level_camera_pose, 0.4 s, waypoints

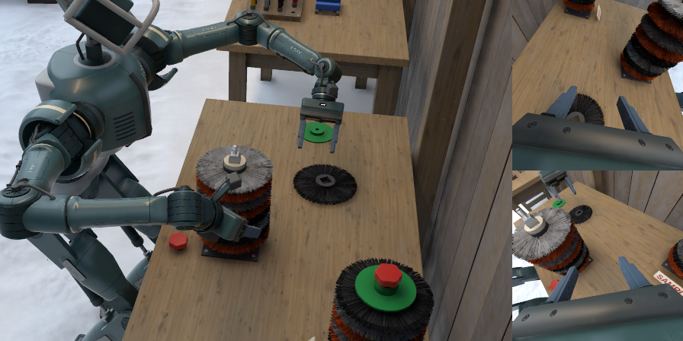R -4 937 1023, 47 67 58, 77 1 -63, 74. L 192 1029 1429, -14 66 -74, -98 -2 17, 74. Base. Camera 1932, 2 62 79, 100 -3 0
R499734506547567558577501437074 L548757607486566426402498517074 B500500500

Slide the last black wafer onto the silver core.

L558780615514566427402498479074
